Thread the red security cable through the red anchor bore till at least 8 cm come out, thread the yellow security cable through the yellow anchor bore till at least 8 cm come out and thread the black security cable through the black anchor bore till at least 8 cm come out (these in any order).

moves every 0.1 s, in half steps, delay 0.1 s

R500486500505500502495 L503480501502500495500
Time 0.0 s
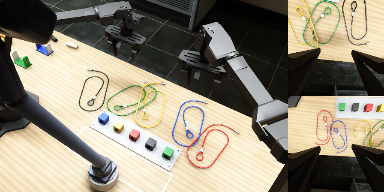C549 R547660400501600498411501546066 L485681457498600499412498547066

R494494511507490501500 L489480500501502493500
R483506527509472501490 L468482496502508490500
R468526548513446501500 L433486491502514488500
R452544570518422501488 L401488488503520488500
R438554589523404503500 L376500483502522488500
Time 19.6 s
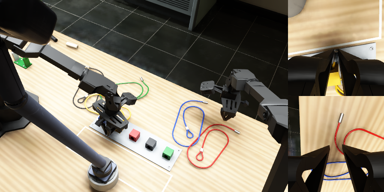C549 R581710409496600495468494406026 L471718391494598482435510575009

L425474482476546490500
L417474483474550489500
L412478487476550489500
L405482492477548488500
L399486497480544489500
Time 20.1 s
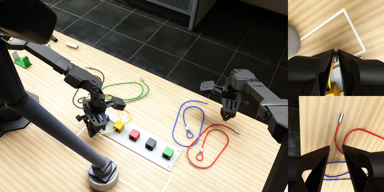C549 R581710409496600495468494406026 L455716388490595470466525591009

L396486505484542487500
L396488511486538488500
L397490513488538488500
L397494513488536488500
L399498513488536488500
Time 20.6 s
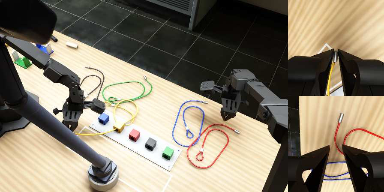C549 R581710409496600495468494406026 L437716390488593465493534594009

L401504512489534489500
L407510511492532491500
L420512512492528492500
L435514510493522494500
L455510506495514498500
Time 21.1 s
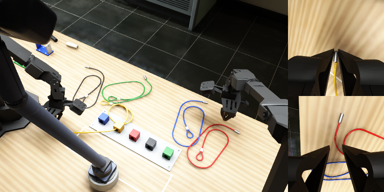C549 R581710409496600495468494406026 L419717393486591462518540590009

L471506504497508497518
hold
hold
hold
hold
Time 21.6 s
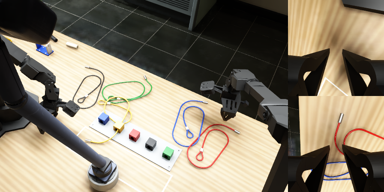C549 R581710409496600495468494406026 L415719393485591462521541589027

hold
hold
R499506503504500498500 L510476502
R495518504506502499496 L517456508500498496500
R493536503508504499500 L525430518502492495500
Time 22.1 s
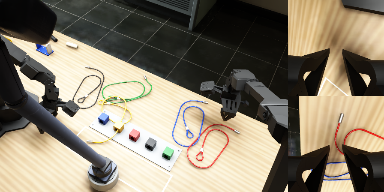C549 R582711409496600496468495406026 L415717393484591462521541589027

R491546504508504499500 L534412529504484494500
R491548504508504499500 L543412545513466495500
R493544503 L551420559520446496500
R494534502 L559432573528426495500
R496526502504500500500 L563442582534412494500
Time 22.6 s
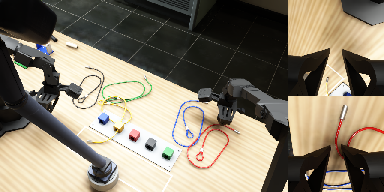C549 R581719409497600499465498406022 L420705400491594466502534594027

R496514502 L564452590540404496500
R494506502503500501478 L563458593540404498500
L559462583536416498500
L551464569529434496500
L538472549521456498500
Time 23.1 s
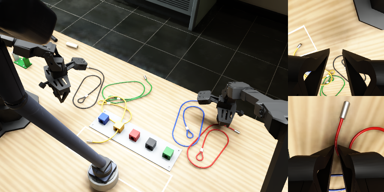C549 R581722409497600501465499406004 L430698416504599490444510582027

L527478532514474496500
L519484518507486497500
hold
hold
hold
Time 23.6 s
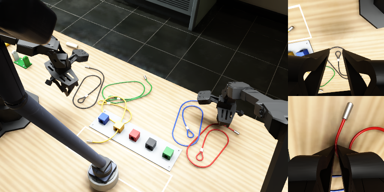C549 R581722409497600501465499406004 L433696421505600499432504573027

hold
R495476509504500500500
R493448514509502501500
R485422515509510501500
R474396520509524501500
R453384522510546502500
R434382519508568503500
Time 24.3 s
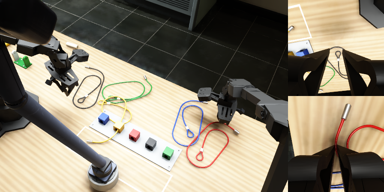C549 R580716409497600500460499409004 L433696421505600499432504573027

R415384519506586504500
R403390517504594505500
R392412518502600504500
R388436517500600504500
R383456517500602504500
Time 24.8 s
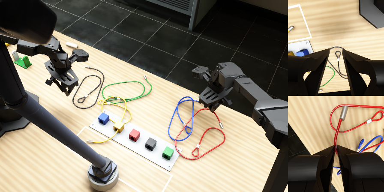C549 R566701411496600500415497447004 L433696421505600499432504573027

R379476517497602503500
R379484517499604503500
R379486517499602503500
R379486517502590504500
R382490513502576504500
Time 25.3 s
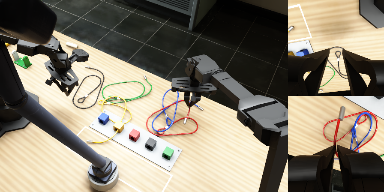C549 R544698413496600499402496520004 L433696421505600499432504573027

R385496512503552503500
R390502512503530503500
R393506513
R397506513
R410504512
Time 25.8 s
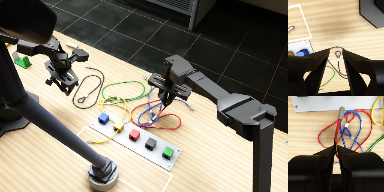C549 R524700414496600499416497555004 L433696421505600499432504573027

R423500509506500504500
R445494508
R465488509
R477484508
hold
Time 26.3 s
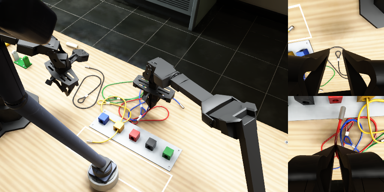C549 R512704415496600499417497555004 L434696421505600499432504573027

hold
hold
hold
hold
R491490508502494506500
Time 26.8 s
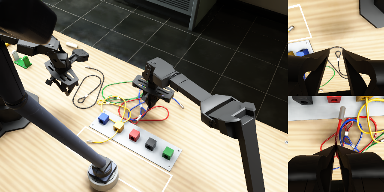C549 R512704416496600500417497555004 L434696421505600499432504573027

R494500511499488509500
R495518513493480514500
R496530517489476515500
R494540516486472517500
R490542513486470517500
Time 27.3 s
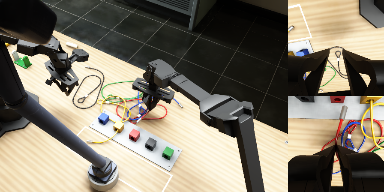C549 R512710416492599493411496546004 L434696421505600499432504573027

R483534501487474516500
R479520492490480513500
R476494490
R476474495503496507500
R478466499
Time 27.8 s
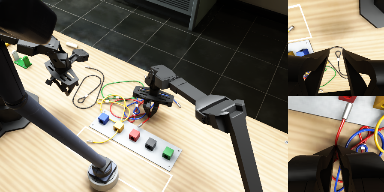C549 R511718415487597481406494534004 L434696421505600499432504573027

hold
R480466500507498506500
hold
hold
hold
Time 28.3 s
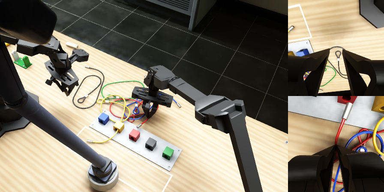C549 R510718414487597481406494533004 L434696421505600499432504573027

hold
R486464504512494503500
R485462506518488501500
R483460507527482497500
R481456506533476495500
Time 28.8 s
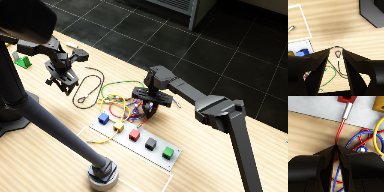C549 R510718414488598483406494532004 L434696421505600499432504573027

R480456504533476495500
R480458504531478496500
R482460503523484499500
R484460504518488501500
hold
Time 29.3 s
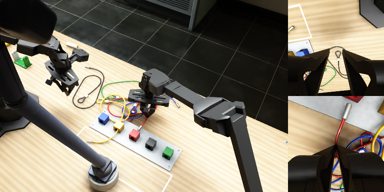C549 R509718415496600496402496519004 L434696421505600499432504573027

hold
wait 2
R486462502509498505500
R485462500
R482460494
R480458489507500506500
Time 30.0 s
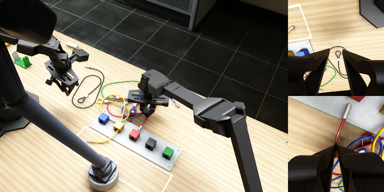C549 R509718415497600499402497517004 L434695421505600499432504573027

R477456486
R473458483
R473458483
R476460484
R477460488
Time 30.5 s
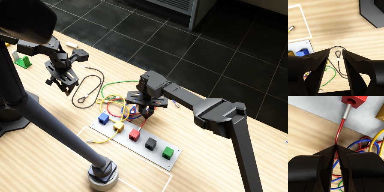C549 R508717413497600499402497518004 L434695421505600499432504573027

hold
hold
hold
R481464497
R480466493
